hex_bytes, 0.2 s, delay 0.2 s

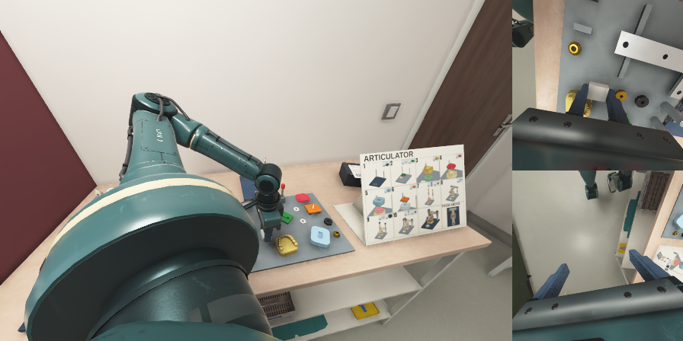R 386 141 -36, 0 100 0, -50 0 86, 110. L 30 454 351, -1 100 0, -23 0 97, 33. Base. Head 60 32. Camera 513, 0 53 85, 100 0 0

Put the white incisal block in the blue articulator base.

8008008008008008000007159DD7567F37F54CCCA8800800800800800
